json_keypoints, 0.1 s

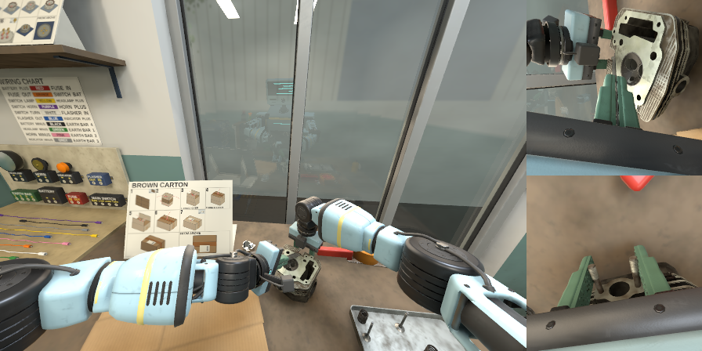R 664 -220 38, 1 1 -100, -74 -67 -1, 47. L 566 -118 145, 56 -65 -51, -34 38 -86, 1. Base. Head -7 23. Camera 205 -12 570, 91 -12 -39, -13 -99 0
{"right": {"points": [662.8, -221.7, 158.2, 688.3, -197.7, 38.7, 639.1, -242.6, 37.7]}, "left": {"points": [499.3, -39.3, 206.0, 563.0, -113.6, 135.8, 570.0, -121.5, 153.6]}, "base": [0.0, 0.0, 0.000], "head": [-0.129, 0.403]}

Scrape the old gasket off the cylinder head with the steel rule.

{"right": {"points": [663.1, -222.3, 158.7, 685.1, -202.0, 39.1, 643.3, -240.3, 38.4]}, "left": {"points": [504.1, -43.8, 184.3, 567.5, -118.4, 114.2, 574.4, -126.0, 131.3]}, "base": [-0.1, 0.1, 0.001], "head": [-0.127, 0.403]}
